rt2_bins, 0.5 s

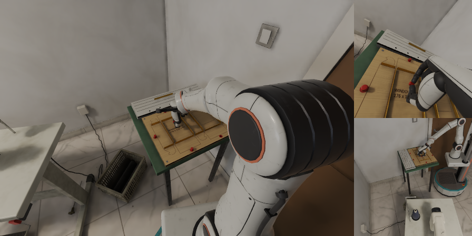R 594 70 843, -1 2 -100, 100 0 -1, 0, tips 25 51 154, 26 81 157, 9 63 92, -15 60 81, -31 59 74. Base. Head -8 45. Camera 22 145 1459, 70 -10 -71, -14 -99 0

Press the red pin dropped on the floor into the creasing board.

0 131 125 123 127 128 126 255 128 128 128 128 128 128 128 128 128 128 128 128 128 128 128 128 128 128 128 128
